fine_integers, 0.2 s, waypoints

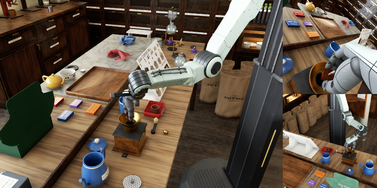R 639 122 184, 2 0 -100, 6 -100 0, 31, tips 18 30 148, 31 81 150, 8 80 150, -13 51 67. Base. Camera 697 994 817, -11 -85 -52, -99 13 0
63935,12223,18404,31398,947,263,3118,1772,3013,14842,3071,8056,14967,834,8027,14974,-1342,5133,6690,0,0,0

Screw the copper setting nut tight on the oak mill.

63998,12154,18387,31420,992,130,1626,2260,4613,14540,2966,7398,14804,828,7338,14759,-1340,5136,6681,7,0,-2
